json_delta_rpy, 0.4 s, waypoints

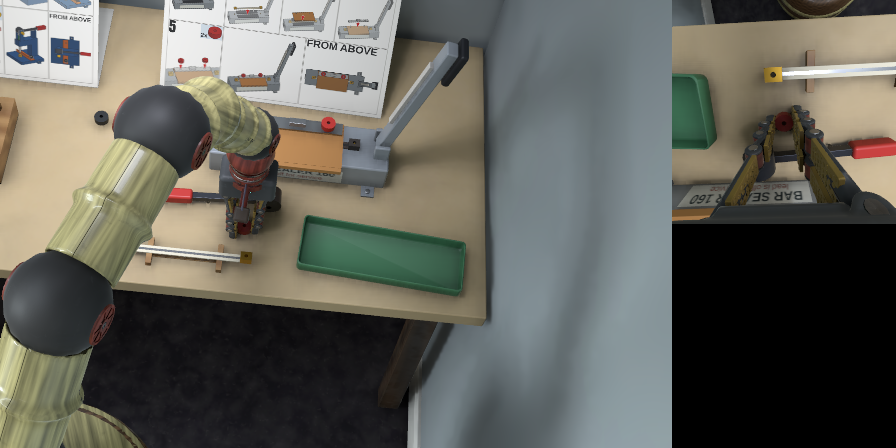R 488 -422 22, 0 0 -100, 36 93 0, 23. Camera -391 -116 1665, 44 -24 -86, -30 -95 11

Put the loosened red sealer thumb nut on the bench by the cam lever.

{"arm": {"position": {"x": -0.1, "y": 0.8, "z": -0.9}, "rotation": {"roll": 0.0, "pitch": 0.0, "yaw": 0.1}, "grip": 0.29}}
